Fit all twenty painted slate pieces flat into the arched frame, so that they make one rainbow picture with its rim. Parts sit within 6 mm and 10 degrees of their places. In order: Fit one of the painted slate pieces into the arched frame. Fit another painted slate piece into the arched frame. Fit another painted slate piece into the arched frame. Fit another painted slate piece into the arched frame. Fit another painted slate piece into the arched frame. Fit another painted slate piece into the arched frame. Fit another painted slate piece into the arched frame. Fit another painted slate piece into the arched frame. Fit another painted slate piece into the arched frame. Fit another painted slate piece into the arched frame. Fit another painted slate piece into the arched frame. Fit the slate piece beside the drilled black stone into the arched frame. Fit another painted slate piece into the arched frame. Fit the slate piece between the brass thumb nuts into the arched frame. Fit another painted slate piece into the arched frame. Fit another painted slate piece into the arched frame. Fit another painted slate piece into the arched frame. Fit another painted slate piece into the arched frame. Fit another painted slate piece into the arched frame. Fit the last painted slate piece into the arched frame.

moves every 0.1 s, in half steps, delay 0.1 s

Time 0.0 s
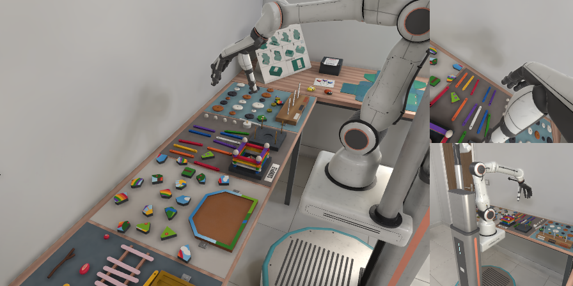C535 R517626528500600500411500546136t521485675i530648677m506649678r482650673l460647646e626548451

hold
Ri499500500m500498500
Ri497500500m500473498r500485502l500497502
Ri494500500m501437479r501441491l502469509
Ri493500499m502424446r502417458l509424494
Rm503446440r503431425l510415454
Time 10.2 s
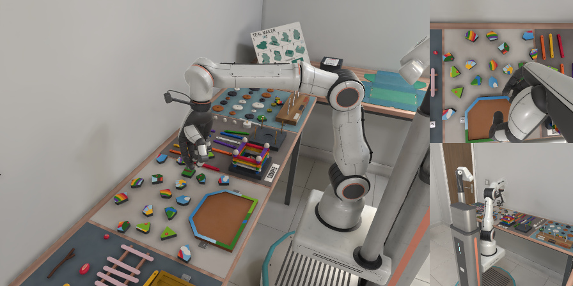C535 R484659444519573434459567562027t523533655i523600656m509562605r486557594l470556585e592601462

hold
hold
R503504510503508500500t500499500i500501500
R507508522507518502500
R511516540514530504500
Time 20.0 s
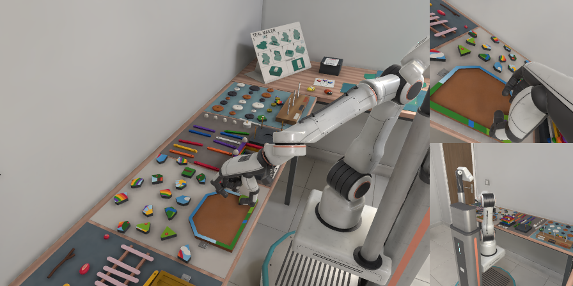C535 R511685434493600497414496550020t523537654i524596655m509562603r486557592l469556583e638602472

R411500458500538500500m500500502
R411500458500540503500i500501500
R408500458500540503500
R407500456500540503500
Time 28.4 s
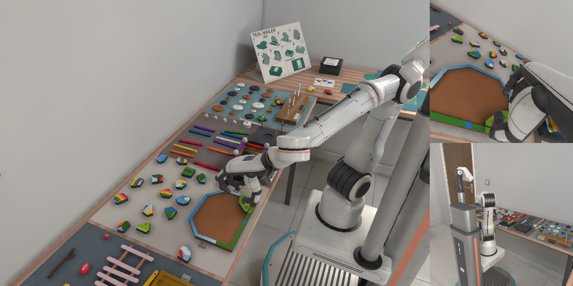C535 R513686438490599498421494561027t524533654i524601656m509562605r486557594l470556584e638602474

R386498511497524505500
R380500513497524505500
R380500513497524505500
R380500513496526508500
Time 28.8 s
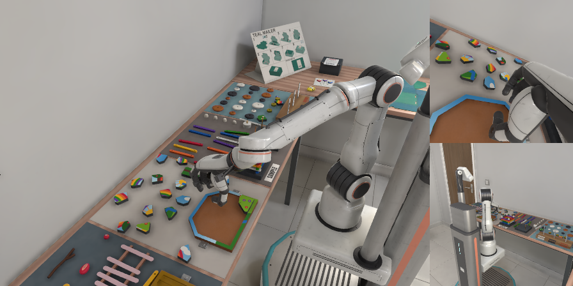C535 R488685441489599497433495574027t524533654i524601656m509562605r486557594l470556584e617598461

R385500512496526508500
R383498510498526507500
R382498512498524507500
R380500513496524508500
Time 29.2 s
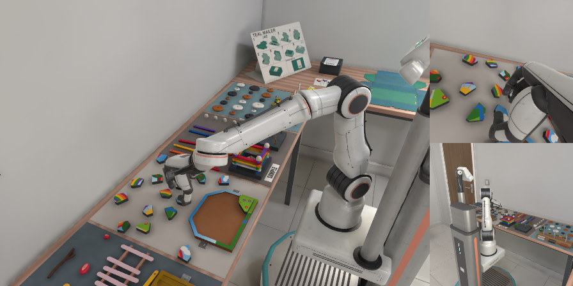C535 R462685443485599497449495586027t524533654i524601656m509562605r486557594l470556584e592601452

R383500513496526508500
R392498509498524507500
R398498509499520508500
R409500508499518508500
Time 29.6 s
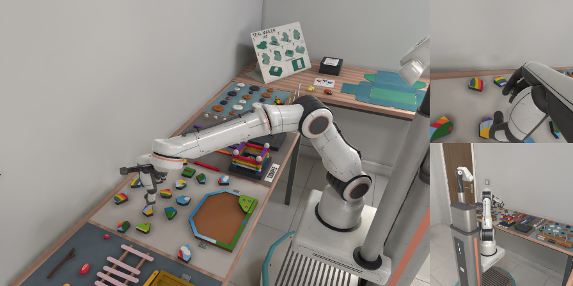C535 R437685446482598497466496594027t524533654i524601656m509562605r486557594l470556584e567614446

R421504506499516506500
R432510505499514506500
R442518505499512506500
R457518503499508506500
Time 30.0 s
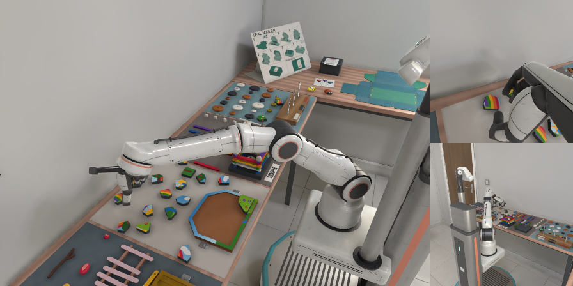C535 R420688447479598499477496597027t524533654i524601656m509562605r486557594l470556584e548632443

R472516504
R488508501500502503500
R497500500
hold
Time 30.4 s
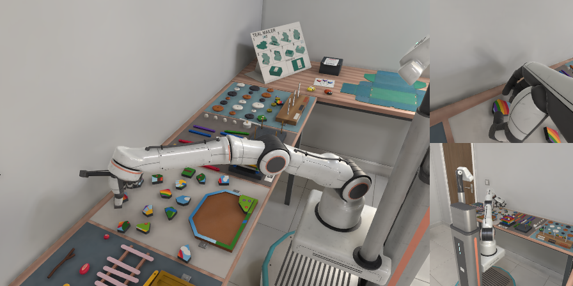C535 R414691448477597500481496598027t524533654i524601656m509562605r486557594l470556584e540644441

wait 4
R503496500
hold
R504496499
hold
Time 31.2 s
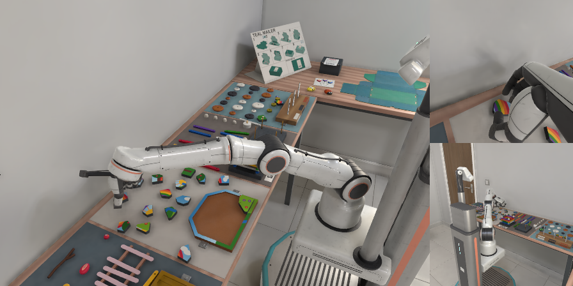C535 R414690448477597500481496598027t524533654i524601656m509562605r486557594l470556584e540644441

hold
R501506502
R501514502500502500500
R501514502
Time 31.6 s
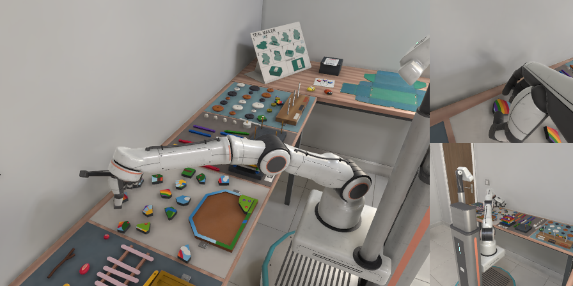C535 R414691448477597500481496598027t524533654i524601656m509562605r486557594l470556584e540643441

R503508500t500505500i500498500
R503504500t501508500i500496500
Ri500496500
Rt500499500i500496500
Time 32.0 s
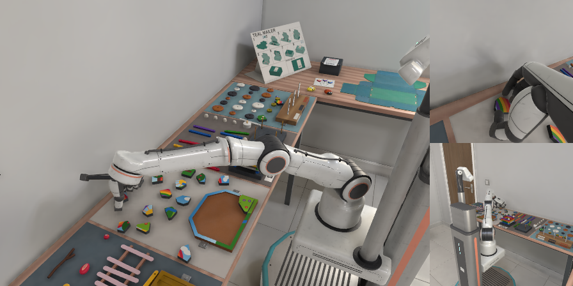C535 R414694448477597500482496598022t524537654i524599656m509562605r486557594l470556584e540644441

Ri500499500
Rt500501499i501496499m500500498r500500498l501500499
Rt500508498i501492498m500499495r500500496l501500496
Rt501511497i502490496r500500496
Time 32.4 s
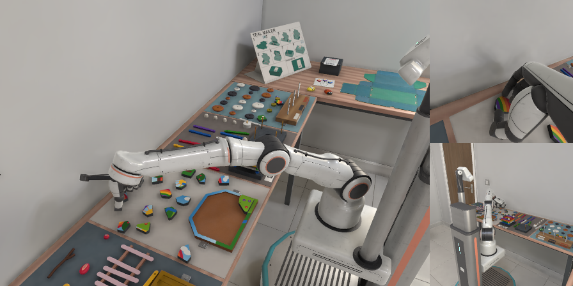C535 R414694448477597500482496598020t524537654i524596656m509562605r486557593l470556584e540644441

Rm500500495r500500496l501501496
Ri502490496m500500495r500500496l501501497
R503490500r500500496l501501497
R506480501m500500496r500501496l500501497
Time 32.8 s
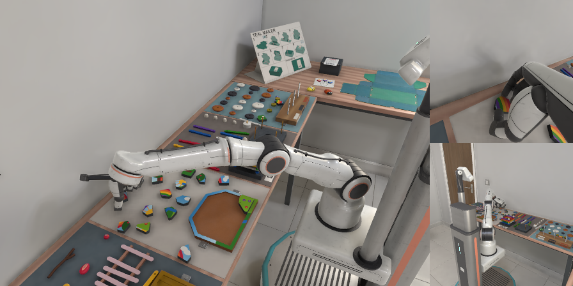C535 R414694448477597500482496598019t525538655i524596656m509562598r486557588l470557579e540644441

R514472502498498501500m500500496r499501496l500500497
R526468500498494501500t500511496m500500496r499501496l500501497
R543466499500490500500m500501496r499501497l500501497
R557468498499486498500
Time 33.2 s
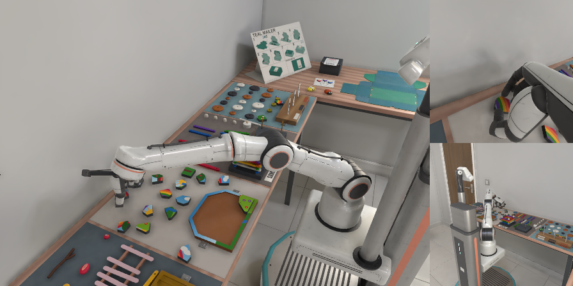C535 R416689448477597499480496598019t525538655i524596656m509562593r486557583l470558575e543638442

R568478500499484498500m500502498r500502498l500501498
R577490501499484498500
R586496496498482497500
R594498497499478496500m500501499r499502499
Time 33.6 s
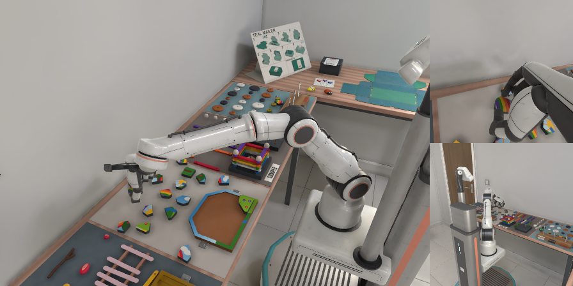C535 R430685447477597496468497595020t525538655i524596656m509564590r486559580l469559572e560619446

R604498497499476496500
R616498498499474496500
R620496497499472496500
R626498495498472494500
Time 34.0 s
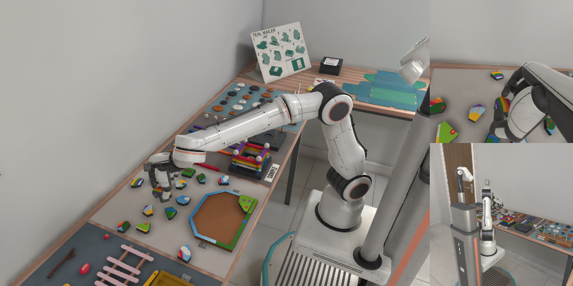C535 R452685445480598491451498587020t525538655i524596656m509565589r485561579l469560572e584604452

R623498495499472493500
R624498496501472494500
R622498496498472494500
R617500497499472493500
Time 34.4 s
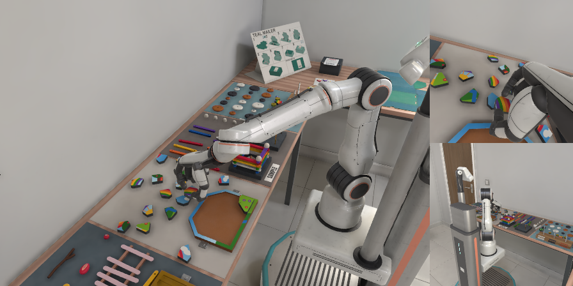C535 R480685444484598487433499574020t525538655i524596656m509565589r485561579l469560572e611598459

R612500496499474493500
R596500496499478493500
R576500496501480494500
R552506498499486496500
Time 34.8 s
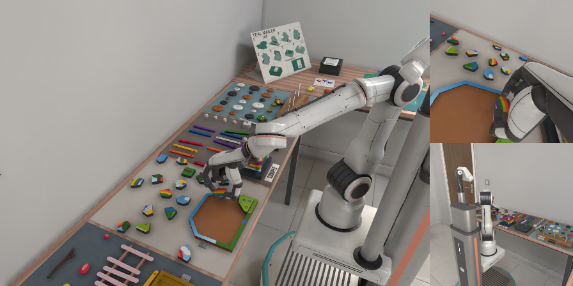C535 R504685442490598484420501560020t525538655i524596656m509565589r485561579l469560572e636600467

R533510500499492496500
R514508502
hold
hold
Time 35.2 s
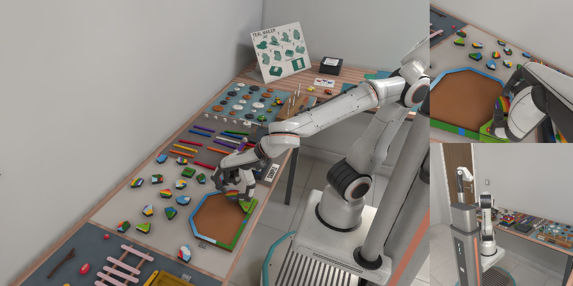C535 R512687442492598484416502554020t525538655i524596656m509565589r485561579l469560572e643603470

hold
hold
hold
R498500501
hold
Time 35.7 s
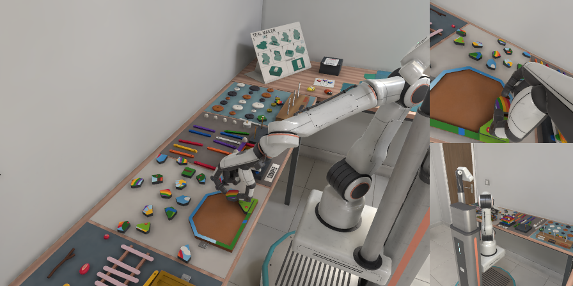C535 R512687442493598484416503555020t525538655i524596656m509565589r485561579l469560572e643603470

R498498501
hold
hold
R501508502499498498500
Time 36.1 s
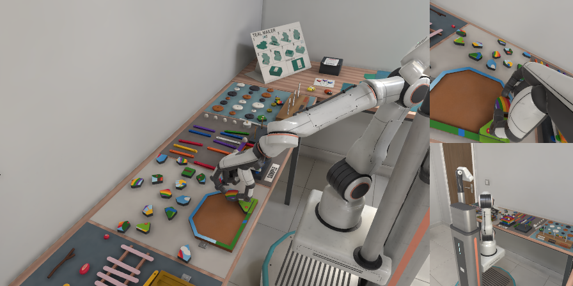C535 R511687442493598484416503555020t525538655i524596656m509565589r485561579l469560572e643602469

R501516502
R502516503
R502512503
R504510502
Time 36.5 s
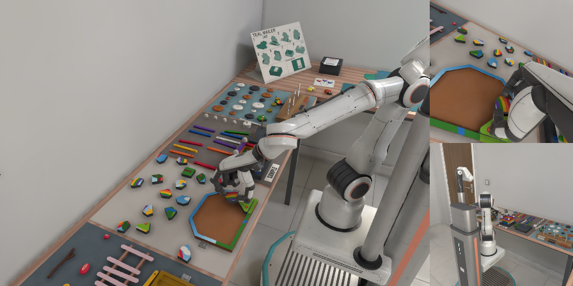C535 R511690442494598483416504554020t525538655i524596656m509565589r485561579l469560572e642602469

R505506503t499508497i501492497
R504502502t500503499i501497499
R502502503t500499500i500501500
Rt500498500i500502500
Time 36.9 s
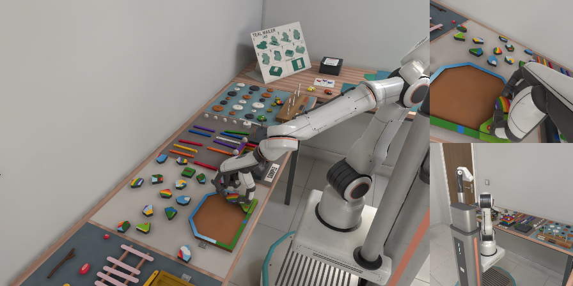C535 R512691442494598483416504554020t524538655i524596656m509565589r485561579l469560572e643602469

Rt500497500
Rt499496500i499504500m500498505r500499502l500499502
Rm500499508
Rm500498510r500497509l501497507
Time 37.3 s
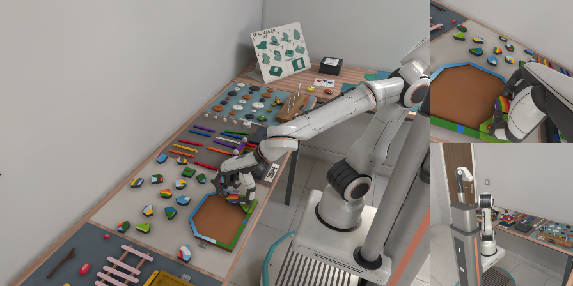C535 R512692442494598483416504554024t524535655i524598656m509564590r485560580l469559572e643602469

Rm500499507l501499505
R500498500m500499506r500499504l500500505
R500490500m500500504r500500503l500500502
R500482500t500501500i500499500m500500503r500500503l500500502
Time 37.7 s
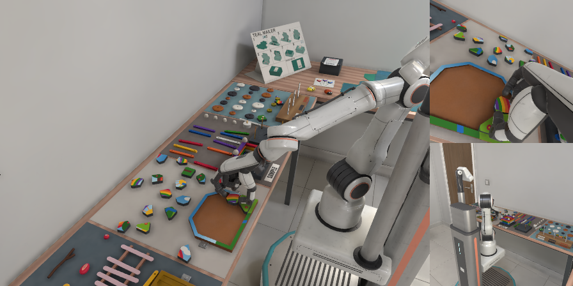C535 R512692442494598483416504554026t524533655i523600656m509562601r486558588l469557579e643602469

R490474497502496499500m500500502l501500502
R477472493502494499500m500500502r500500503l501500502
R451480483503488500500r500500503l501500502
R426490474503482500500l500499502
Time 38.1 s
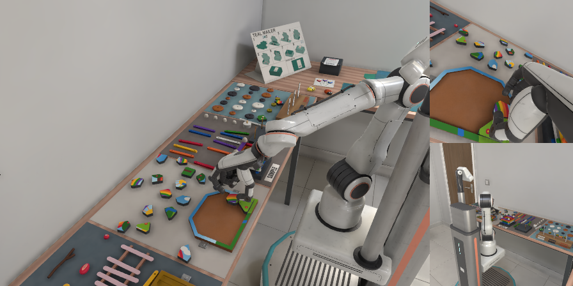C535 R510687441494599484415504552025t524534655i524599656m509562604r486557591l469557582e641602468

R406496468504478502500l500499501
R393498465505474503500l501499501
R385498461505472503500l501499501
R385500461504474505500
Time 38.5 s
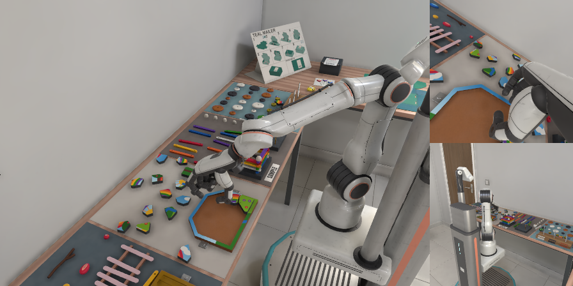C535 R490685435497599487407502537025t524534655i524599656m509562605r486557594l469556584e622598462

R384498459502472506500
R387498460503472508500
R388502461503474508500
R395508463503476508500
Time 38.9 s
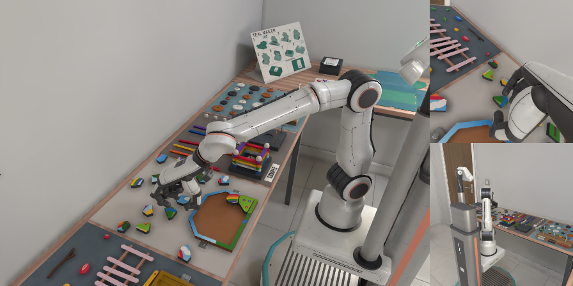C535 R465685426499600491401500517025t524534655i524599656m509562605r486557594l470555584e598600456

R411512471501478507500
R427516476501482507500
R451516483499488506500
R471514490499494506500
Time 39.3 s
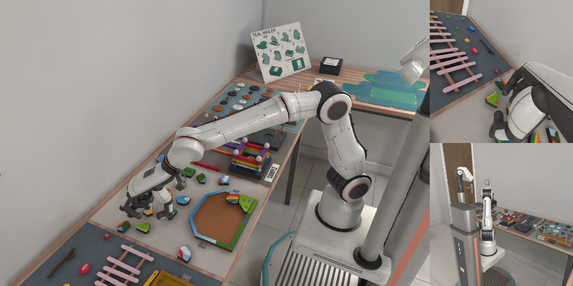C535 R445688419498600494400498500025t524534655i524599656m509562605r486557594l470555584e578606452

R488506497
hold
hold
hold
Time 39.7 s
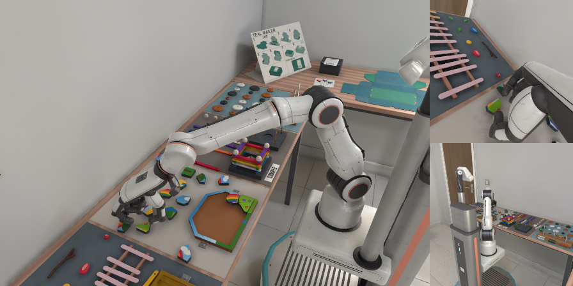C535 R441691418497600494400496497025t524534655i524599656m509562605r486557594l470555584e575608451

hold
hold
R504496499
hold
hold
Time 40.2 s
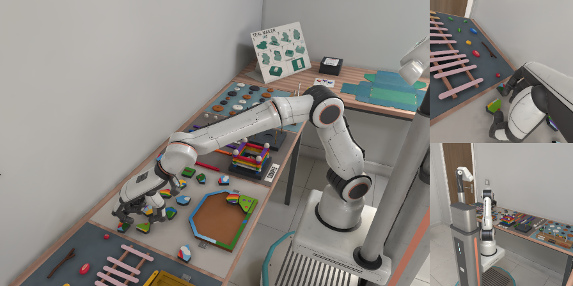C535 R441691418496600493400496497025t524534655i524599656m509562605r486557594l470555584e575608451

hold
R502506503
R502514503
R501514502
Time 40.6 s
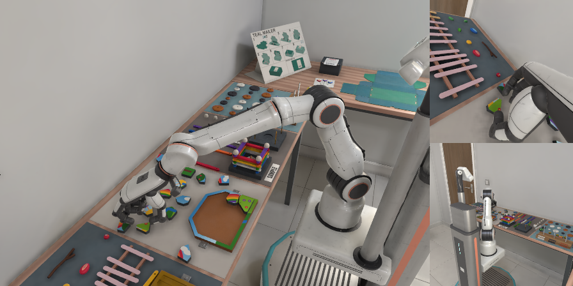C535 R441692418496600493400496497025t524534655i524599656m509562605r486557594l470555584e575608451

R503508500t500503500i500497500
R503504500t501506500i501495500
Ri501495500
Rt500501500i501495500
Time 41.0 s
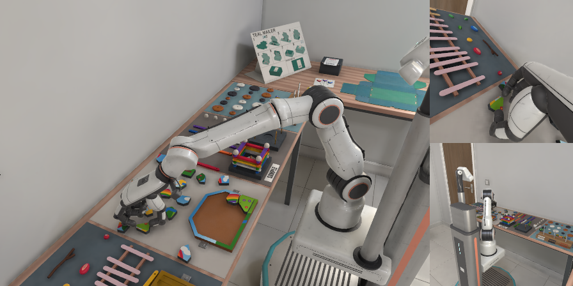C535 R441694418496600493400496497019t524538655i524596656m509562605r486557594l470555584e575608451

Rt499497500i500495500
Rt500501499i500497499m500500499r500500499
Rt501506497i501495497m500500496r500500496l501501497
Rt501511496i501493496m500500495l501501496
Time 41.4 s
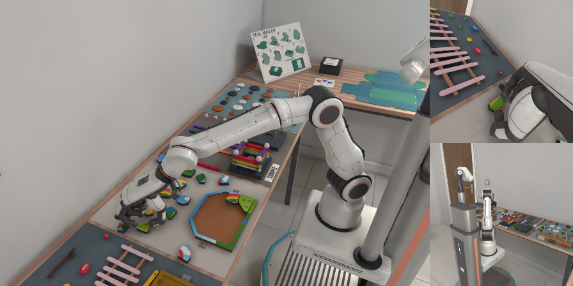C535 R441694418496600493400496497018t524537655i524593657m509562604r486557593l470555584e575608451

Rm500500495r500500496
Rt501512497i501489496m500500496r500500496l501501496
R501490502m500500496r500500496
R504480502m500500496r500501496l500501497
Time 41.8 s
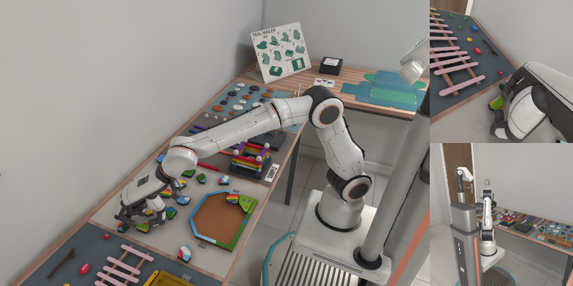C535 R441694418496600493400496497018t524538655i524593656m509562598r486557588l470557579e575608451

R510472503500504500500i502489496m500500496r500501496l500501497
R521468504500510500500m500500496r500501496l500501497
R536468507500518500500m500500496r500501496l500501497
R550472509500524500500
